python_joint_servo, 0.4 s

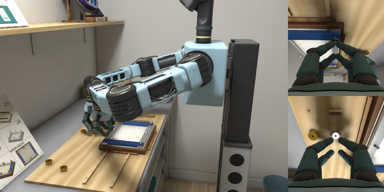R joints 72 4 -84 54 -106 81 49, 552 -2 876, 1 4 -100, -100 0 -1, 11, tips 19 -13 132, 19 13 131, -19 13 131, -19 -13 131. L joints 71 47 -85 105 -93 66 55, 453 96 914, 0 -37 -93, 100 0 0, 1, tips 18 7 131, 19 -10 132, -19 -6 131, -19 6 132. Torso joints 734. Base. Camera 56 1143 1403, 20 -94 -29, -98 -21 0
right.servo_j([1.257, 0.064, -1.460, 0.936, -1.854, 1.415, 0.863])
right.gripper.move(0.011)
right.move_thumb(0.019, -0.013, 0.132)
right.move_index(0.019, 0.013, 0.131)
right.move_middle(-0.019, 0.013, 0.131)
right.move_ring(-0.019, -0.013, 0.131)
left.servo_j([1.238, 0.829, -1.490, 1.837, -1.620, 1.147, 0.957])
left.gripper.move(0.001)
left.move_thumb(0.018, 0.007, 0.131)
left.move_index(0.019, -0.010, 0.132)
left.move_middle(-0.019, -0.006, 0.131)
left.move_ring(-0.019, 0.006, 0.132)
torso.move(0.734)
base.move(0.000, 0.000, 0.000)

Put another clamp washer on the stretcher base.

right.servo_j([1.257, 0.063, -1.460, 0.933, -1.853, 1.415, 0.862])
right.move_middle(-0.019, 0.014, 0.132)
right.move_ring(-0.019, -0.013, 0.132)
left.servo_j([1.216, 0.822, -1.501, 1.818, -1.636, 1.124, 0.943])
left.gripper.move(0.000)
left.move_thumb(0.018, 0.002, 0.129)
left.move_index(0.019, -0.002, 0.128)
left.move_middle(-0.019, 0.001, 0.128)
left.move_ring(-0.019, -0.002, 0.128)
